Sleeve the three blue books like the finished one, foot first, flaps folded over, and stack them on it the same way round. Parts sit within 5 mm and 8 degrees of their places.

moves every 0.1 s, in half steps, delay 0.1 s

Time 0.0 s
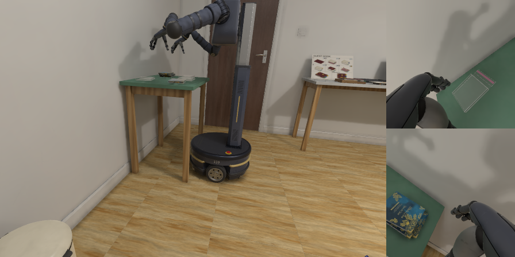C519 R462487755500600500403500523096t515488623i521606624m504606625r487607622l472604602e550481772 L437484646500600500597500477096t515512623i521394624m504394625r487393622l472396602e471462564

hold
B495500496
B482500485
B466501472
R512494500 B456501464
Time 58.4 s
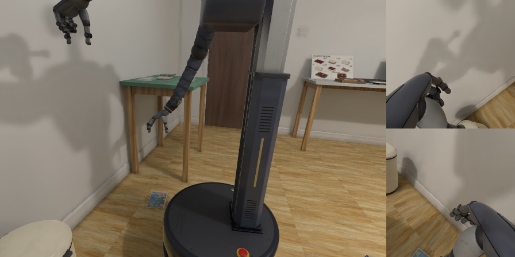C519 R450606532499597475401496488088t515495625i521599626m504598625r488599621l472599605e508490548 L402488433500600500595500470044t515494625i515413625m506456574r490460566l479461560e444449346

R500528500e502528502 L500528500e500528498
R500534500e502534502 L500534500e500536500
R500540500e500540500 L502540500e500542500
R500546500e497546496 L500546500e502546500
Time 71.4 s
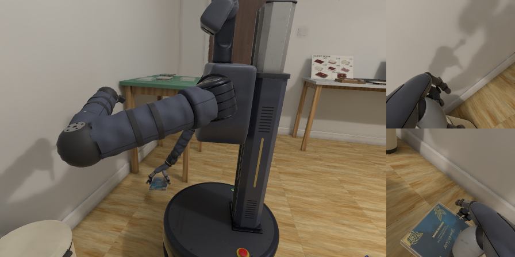C519 R450697532500597475401497488096t518481620i524629612m504608625r488604623l463621589e510581550 L402580432500600500595500470044t515494625i515413625m506456574r490460566l479461560e444540346

R500458500e500458500 L500458500e500458500
R500460500e500458498 L500458500e500460500
R500460500e498460498 L500460500e500460500
R500456500e500458502 L500458500e500458500
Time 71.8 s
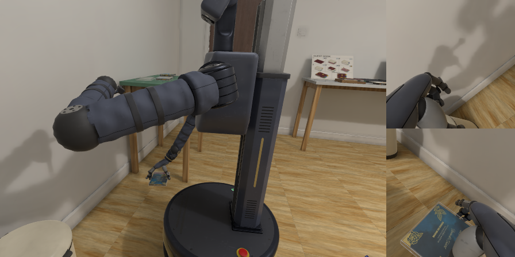C519 R450689532500597475401497488096t518481620i524629612m504608625r488604623l463621588e510574550 L402572432500600500595500470044t515494625i515413625m506456574r490460566l479461560e444534346

R500456500e500458502 L500458500e500458500
R500458500e500458500 L500460500e500460500
R500460500e500460498 L500462500e502460500
R500456500e500456502 L502456500e500458498
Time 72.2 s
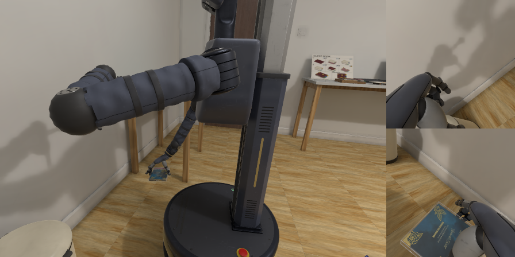C519 R450680532500597475401497488096t518481620i524629612m504608625r488604623l463621588e510565550 L402563433500600500595500470044t515494625i515413625m506456574r490460566l479461560e444525346

R500456500e500456502 L502456500e500458498
R500458500e500458500 L500458500e500458500
R500460500e500460498 L500462500e500460500
R500456500e500458502 L500458500e500458500
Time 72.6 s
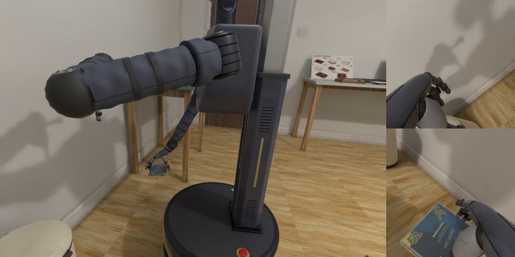C519 R450671532500597475401497488096t518481620i524629612m504608625r488604623l463621588e510556550 L402554433500600500595500470044t515494625i515413625m506456574r490460566l479461560e444516346

R500456500e500458502 L500458500e500458498
R500460500e500460498 L500458500e500460498
R500458500e500460500 L500458498e500460498
R500458500e500458500 L500460500e502460498
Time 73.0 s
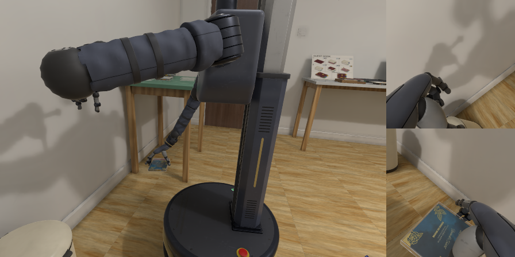C519 R450662532500597475401497488096t518481620i524629612m504608625r488604623l463621588e510547550 L402545433500600500595500470044t515494625i515413625m506456574r490460566l479461560e444507346

R500458500e500458500 L500458500e500458500
R500458498e500458500 L502458500e500458500
R500456500e500458502 L500458500e500458500
R500458502e500458500 L500460500e500460500
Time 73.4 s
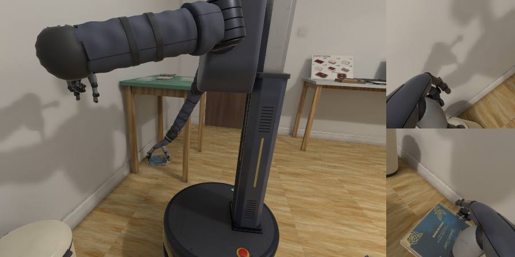C519 R450653531500597475401497488096t518481620i524629612m504608625r488604623l463621588e510538550 L402536433500600500595500470044t515494625i515413625m506456574r490460566l479461560e444498346

R500456500e500458502 L500458500e500458500
R500458498e500458500 L502458500e500458498
R500456500e500458502 L502456500e500458498
R500458500e500458500 L500458500e500460500
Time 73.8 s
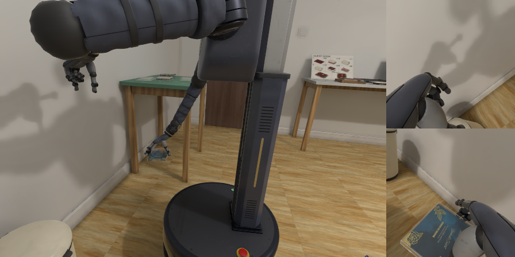C519 R450644532500597475401497488096t518481620i524629612m504608625r488604623l463621588e510529550 L402527433500600500595500470044t515494625i515413625m506456574r490460566l479461560e444488346

R500458502e500458500 L500460500e500460500
R500458500e500458500 L500460500e500460500
R500458500e500458500 L500458500e500458498
R500462500e497462496 L500462498e502460498
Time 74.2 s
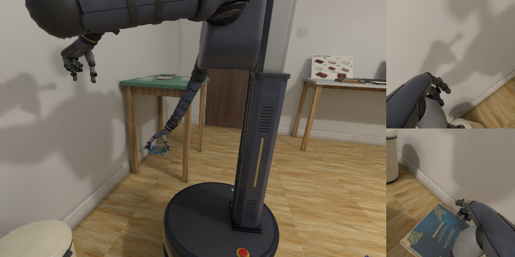C519 R450635532500597475401497488096t518481620i524629612m504608625r488604623l463621588e510520550 L402518433500600500595500470044t515494625i515413625m506456574r490460566l479461560e444480346

R500466500e494466491 L500468498e502462498
R500472500e494470491 L500474500e502468500
R500480500e497478494 L500480500e500478500
R500488500e500488498 L502488500e500488500
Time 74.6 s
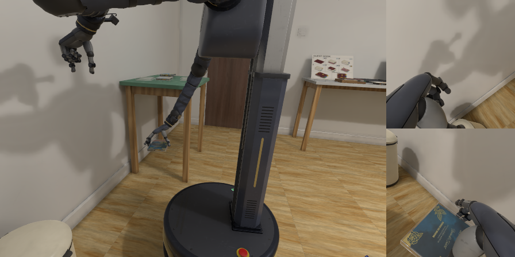C519 R450628532500597475401497488096t518481620i524629612m504608625r488604623l463621588e509512548 L402511432500600500595500470044t515494625i515413625m506456574r490460566l479461560e444471346

R500492500
hold
R500498500 L500498500
hold
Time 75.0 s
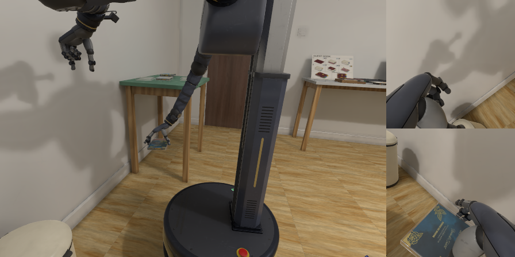C519 R450627532500597475401497488096t518481620i524629612m504608625r488604623l463621588e509511548 L402509433500600500595500470044t515494625i515413625m506456574r490460566l479461560e444470346

hold
R498482498 L501498496
R497462494 L501498492500498500500
R495434493 L502500487
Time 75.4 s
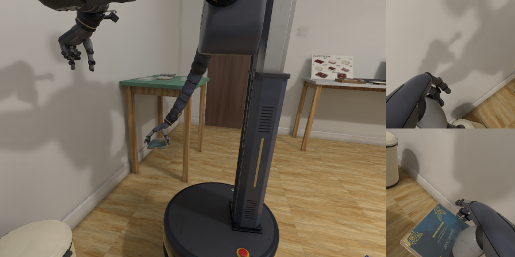C519 R450624531500597475401497488096t518481620i524629612m504608625r488604623l463621588e509510549 L402509432500600500595500470044t515494625i515413625m506456574r490460566l479461560e444470346

R492414489 L503500483500496500500
R490398490 L502500479500496500500
R489392486 L502500477500496500500
R489392486 L502500477502496500500
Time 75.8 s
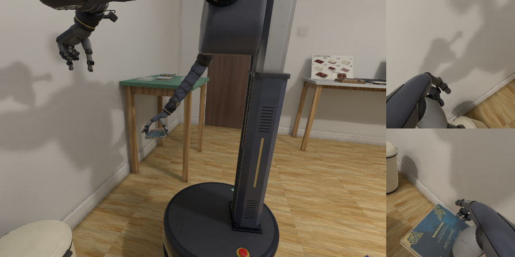C519 R448605529500597475401497488096t518481620i524629612m504608625r488604623l463621588e517499560 L403509428500600500596500473044t515494625i515413625m506456574r490460566l479461560e446470344

R489392484 L502500477500494500500
R489392484 L502500479500494500500
R491392485 L502500479500496500500
R489392486 L502500477500496500500
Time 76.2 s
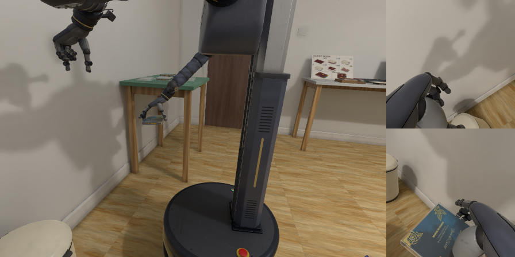C519 R446582526500597475401497488096t518481620i524629612m504608625r488604623l463621588e522486569 L403510424500600500597500477044t515494625i515413625m506456574r490460566l479461560e448470340

R487394484 L502500477500496500500
R485396482 L502500477500494500500
R478398480 L502500477
R467402474 L501502473500494500500
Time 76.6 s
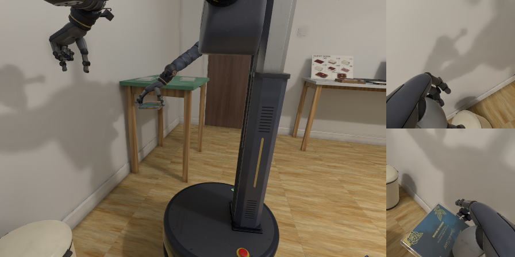C519 R442559523500597475401497488096t518481620i524629612m504608625r488604623l463621588e523472574 L403510419500600500598500480044t515494625i515413625m506456574r490460566l479461560e450470337

R458406469 L503502473500494500500
R453408468 L503500471500494500500
R451408466 L503500471500494500500
R451410464 L503500471500494500500
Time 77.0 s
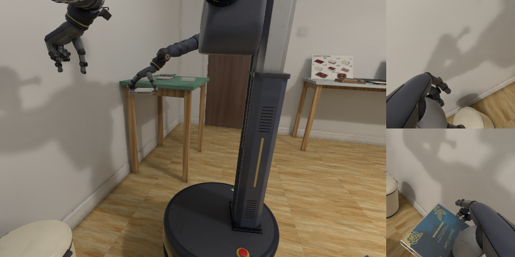C519 R433539516500597475401497488096t518481620i524629612m504608625r488604623l463621588e521468575 L404510413500600500599500484044t515494625i515413625m506456574r490460566l479461560e453470332

R451410464 L503500473500494500500e513490481
R453412468 L503502473500494498500
R458418471 L502500475500494500500
R467438477 L501500482
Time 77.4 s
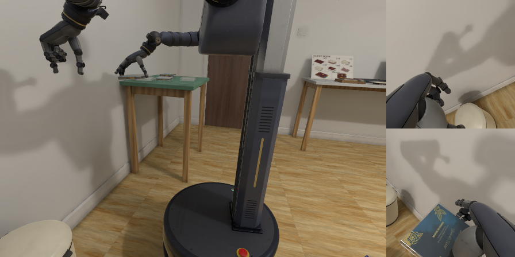C519 R422518508500597475401497488096t518481620i524629612m504608625r488604623l463621588e510471573 L404510406500600500599500490044t515494625i515413625m506456574r490460566l479461560e457468327

R479460484 L502500487500498500500
R490480492
hold
hold
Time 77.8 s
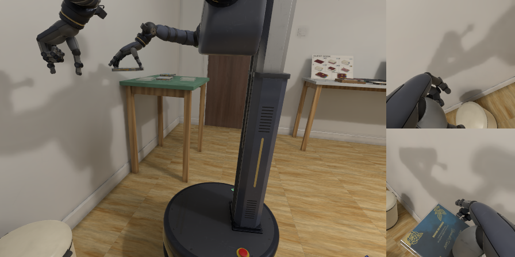C519 R419513506500597475401497488096t518481620i524629611m504608625r488604623l463621588e506472572 L404510405500600500600500490044t515494625i515413625m506456574r490460566l479461560e458468326

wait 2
B500500497
B500500492
B500500486
R500498502 B500500480
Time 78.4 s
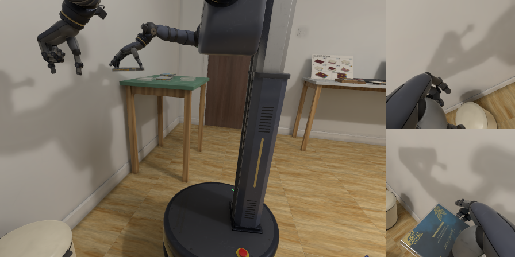C519 R420513507500597475401497489096t518481620i524629611m504608625r488604623l463621588e507472572 L404510406500600500599500489044t515494625i515413625m506456574r490460566l479461560e457468327

B500500475
R500498502 B500500470
B500500465
L500500502 B500500459
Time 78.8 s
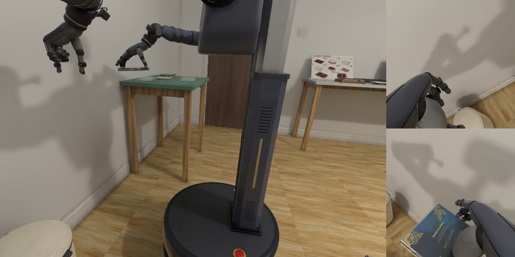C519 R425513516498597475400497496096t518481620i524629611m504608625r488604623l463621588e517472574 L402510416500600500598500482044t515494625i515413625m506456574r490460566l479461560e450468333

B500500454
R502500502 B500500449
B500500445
L500498500 B500500441
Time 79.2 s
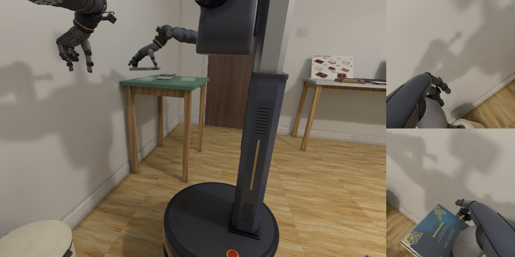C519 R437513531495597475400497509096t518481620i524629611m504608625r488604623l463621588e536471576 L401510435500600500595500469044t515494625i515413625m506456574r490460566l479461560e436468346

R500498500 B500500437
B500500433
B500500430
R502498500 B500500427
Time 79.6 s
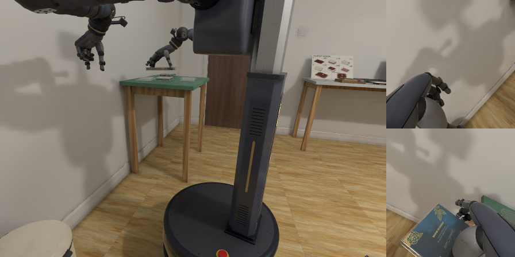C519 R456513548490597477404497528096t518481620i524629611m504608625r488604623l463621588e562471574 L402510460500600500588500452044t515494625i515413625m506456574r490460566l479461560e421468367

R502498500 B500500424
L502500500 B500500421
B500500419
B500500417
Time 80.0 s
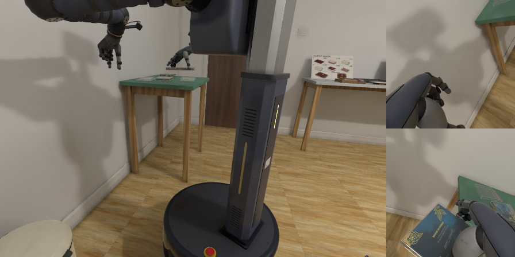C519 R484513564485597480413497549096t518481620i524629611m504608625r488604623l463621588e593471565 L411510491500600500574500433044t515494625i515413625m506456574r490460566l479461560e408468396

B500500416
B500500414
L500498500 B500500414
B500500413
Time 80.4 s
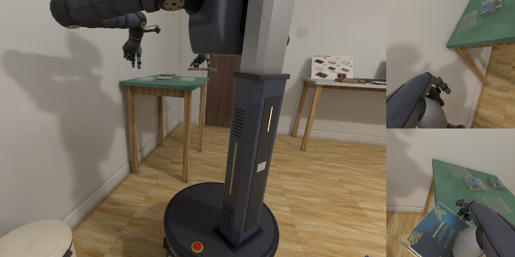C519 R517513574481597484428497569096t518481620i524629611m504608625r488604623l463621588e623471547 L429510521500600500555500417044t515494625i515413625m506456574r490460566l479461560e402468430

B500500413
B500500413
B500500415
B500500416
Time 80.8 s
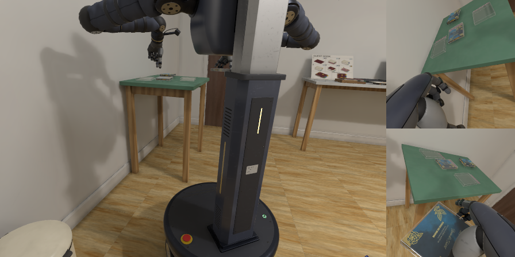C519 R558513574477597490451497587096t518481620i524629611m504608625r488604623l463621588e654471514 L458510549500600500529500404044t515494625i515413625m506456574r490460566l479461560e406468474

B500500417
B500500418
B500500421
B500500424
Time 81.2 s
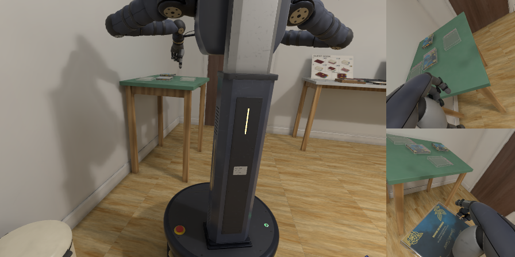C519 R587513566475597495471497596096t518481620i524629611m504608625r488604623l463621588e666471491 L484510564500600500507500400044t515494625i515413625m506456574r490460566l479461560e416468498

B500500427
B500500430
B500500433
B500500437
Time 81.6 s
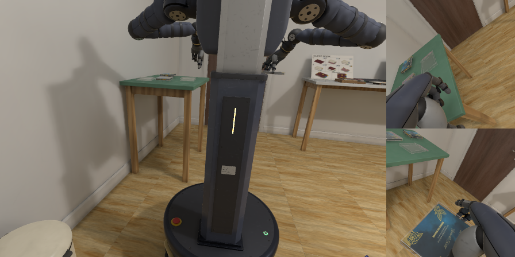C519 R614513552475597501493497600096t518481620i524629611m504608625r488604623l463621588e675471462 L513510573500600500485500401044t515494625i515413625m506456574r490460566l479461560e432468524

B500500442
B500500446
R498498500 B500500450
L498500500 B500500455
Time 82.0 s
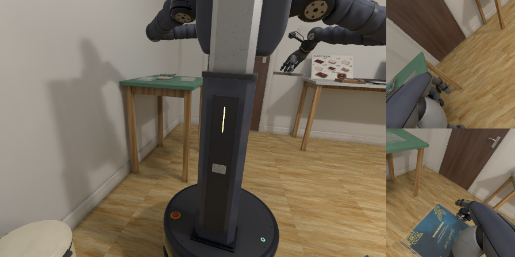C519 R634513537475597506511497599096t518481620i524629611m504608625r488604623l463621588e677471437 L538510575500600500467500405044t515494625i515413625m506456574r490460566l479461560e449468541

B500500460
B500500465
L498500498 B500500470
B500500476
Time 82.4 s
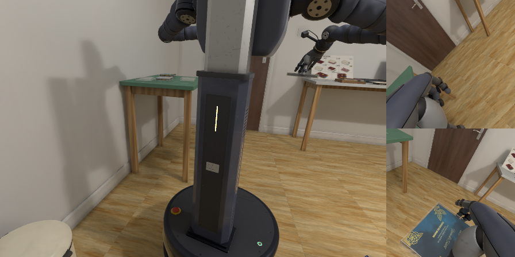C519 R646513523476597509525497597096t518481620i524629611m504608625r488604623l463621588e675471417 L557510574500600500455500411044t515494625i515413625m506456574r490460566l479461560e465468553

R498498500 L498500500 B500500482
R498498502 L496500501 B500500487
B500500493
hold
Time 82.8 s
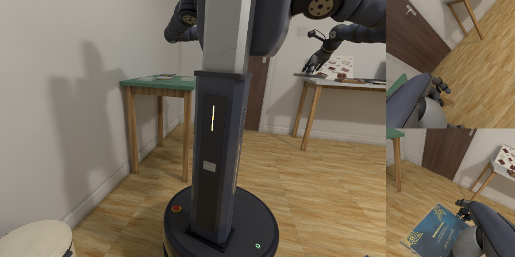C519 R650513518477597510529497596096t518481620i524629611m504608625r488604623l463621588e674472412 L563510573500600500451500413044t515494625i515413625m506456574r490460566l479461560e469468556

B504500501
B510500503
B517500505
B522500507
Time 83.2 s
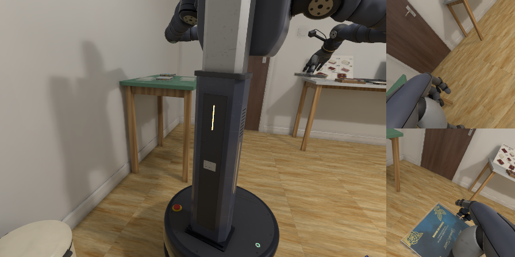C519 R651513519477597510529497596096t518481620i524629611m504608625r488604623l463621588e675472413 L564510574500600500451500413044t515494625i515413625m506456574r490460566l479461560e470468557

B528500508
B533500509
B539500510
B544500512
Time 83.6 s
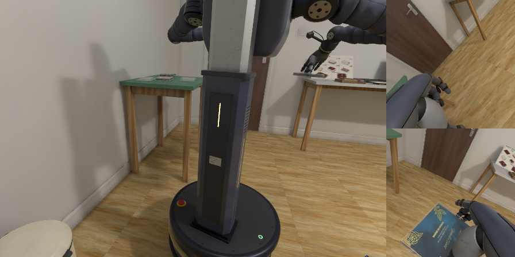C519 R655513532477597510527497596096t518481620i524629611m504608625r488604623l463621588e681472426 L567510585500600500452500412044t515494625i515413625m506456574r490460566l479461560e474468566

B548500514
B552501515
B557501516
B561501515
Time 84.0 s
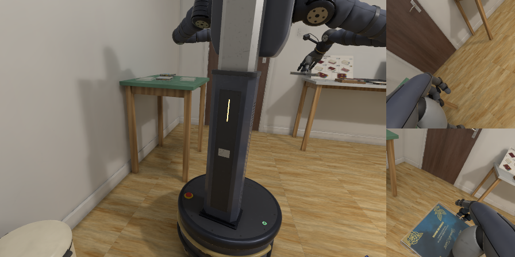C519 R661513555476597509524497597096t518481620i524629611m504608625r488604623l463621588e692472450 L571510604500600500456500410044t515494625i515413625m506456574r490460566l479461560e478468581

B564501516
B567501517
B569501518
B571501518
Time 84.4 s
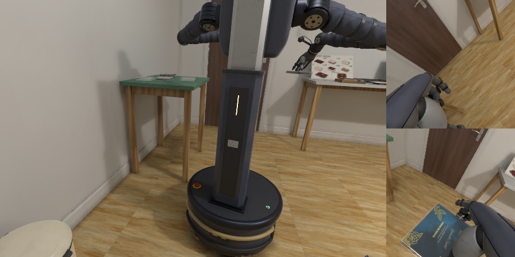C519 R668513585476597507519497598096t518481620i524629611m504608625r488604623l463621588e704472482 L576510630500600500460500408044t515494625i515413625m506456574r490460566l479461560e484468603

B572501519
B573501519
R498500500 B574501520
B574502520
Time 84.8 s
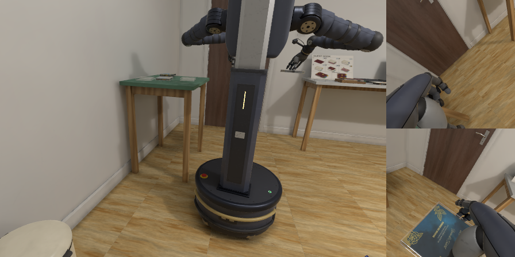C519 R674513619476597506513497599096t518481620i524629611m504608625r488604623l463621588e716472518 L579510659500600500466500406044t515494625i515413625m506456574r490460566l479461560e490468627

B574502520
B573501518
B571501516
B569501518
